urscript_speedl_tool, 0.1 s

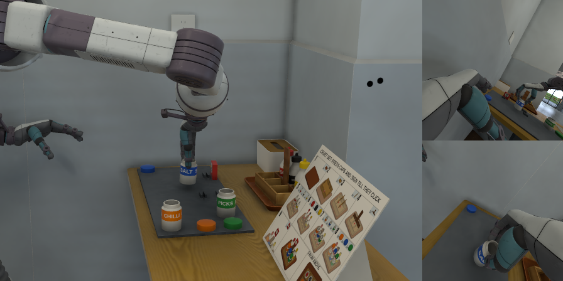R -61 561 1926, -1 100 5, -5 -5 100, 36, tips 21 26 153, 34 80 154, 9 85 154. L -478 536 1981, 85 38 -37, -49 29 -82, 119, tips 21 14 152, 30 -130 154, 6 -130 154. Base. Camera 672, 1 25 97, 100 -2 0

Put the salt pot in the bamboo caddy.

speedl(in_tool([-0.225, -0.031, -0.030, 0.00, 0.01, -0.08]), a=5) # right
rq_move(210) # right
set_thumb([0.003, 0.016, -0.004]) # right
set_index([0.004, -0.010, -0.001]) # right
set_middle([0.002, -0.011, -0.001]) # right
speedl(in_tool([0.000, 0.000, 0.000, 0.00, 0.00, 0.00]), a=5) # left
rq_move(0) # left
set_thumb([0.000, 0.000, 0.000]) # left
set_index([0.000, 0.000, 0.000]) # left
set_middle([0.000, 0.000, 0.000]) # left
set_base([0.000, 0.000, 0.00])
